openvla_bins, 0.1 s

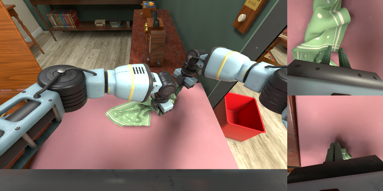R 179 -17 651, -26 73 63, 60 63 -48, 2. L 78 80 601, 0 60 80, 46 71 -53, 23. Base. Head 0 52. Camera 537, 0 -62 -79

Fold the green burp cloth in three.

128 128 128 128 128 128 0 127 127 129 128 128 128 37 128 128 128 128 128
